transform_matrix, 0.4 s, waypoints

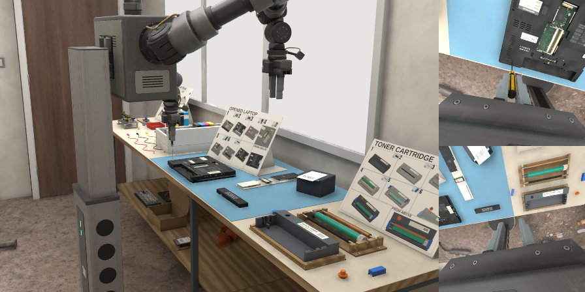R 449 -291 1242, 0 0 -100, -1 -100 0, 30. L 362 424 956, 1 1 -100, 1 -100 -1, 14. Base. Camera -498 -1609 1457, 47 85 -24, 88 -48 0
right matrix: 1.000 -0.005 0.001 0.449 -0.005 -1.000 -0.001 -0.291 0.001 0.001 -1.000 1.242; gripper: 0.030
left matrix: 1.000 0.005 0.009 0.362 0.005 -1.000 0.007 0.424 0.009 -0.007 -1.000 0.956; gripper: 0.014
base: 0.000 0.000 0.000

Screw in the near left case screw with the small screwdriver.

left matrix: 0.568 -0.823 0.000 0.363 -0.823 -0.568 -0.005 0.427 0.004 0.003 -1.000 0.954; gripper: 0.000
